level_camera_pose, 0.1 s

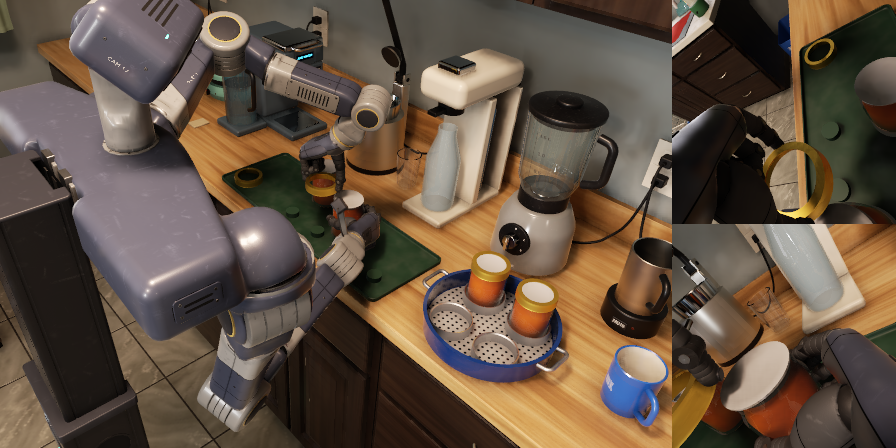R 42 764 1066, -40 31 86, 91 0 42, 63, tips 15 9 124, 21 87 125, 4 88 125, -13 89 122, -27 84 110. L -15 685 1081, -1 100 0, 87 1 -49, 47, tips 15 -5 125, 15 -87 126, 6 -45 62, -10 -43 56, -22 -42 51. Base. Camera 841, 1 60 80, 100 -2 0
R510691517460531586591500542063t500500500i500500500m500500500r500500500l500500500 L496671520499600500587501451047t500500500i500500500m500500500r500500500l500500500 B500500500

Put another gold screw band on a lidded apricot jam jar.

R510691509459530586590500543048t502531495i500484499m500489499r501494500l500499500 L503671512500600500587500451031t501480499i501519499m500501501l501501500
